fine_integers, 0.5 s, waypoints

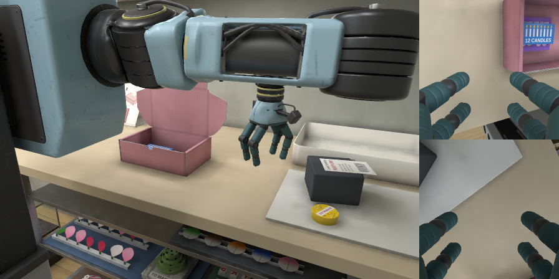R 349 -343 967, 1 1 -100, -82 58 0, 63, tips 19 -39 131, 19 40 131, -19 39 131, -19 -39 131. L 379 235 1025, 12 -34 -93, -6 -94 34, 39, tips 19 28 131, 19 -27 131, -19 -28 131, -19 28 131. Base. Camera -280 -494 1223, 85 40 -33, 43 -90 1
34946,-34320,96716,-14362,27818,30,6259,1863,-3913,13106,1857,3965,13077,-1857,3932,13112,-1857,-3908,13127,37887,23538,102505,27853,-603,1867,3938,1896,2808,13135,1857,-2750,13071,-1857,-2794,13084,-1857,2807,13107,0,0,0

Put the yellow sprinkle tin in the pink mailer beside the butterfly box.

31121,-49099,96194,-11239,29339,-69,6258,1863,-3965,13107,1857,3995,13052,-1857,3957,13110,-1857,-4004,13129,37931,23506,102495,27867,-600,1865,3934,1894,2829,13139,1857,-2778,13074,-1857,-2829,13090,-1857,2843,13113,-1,-11,-2
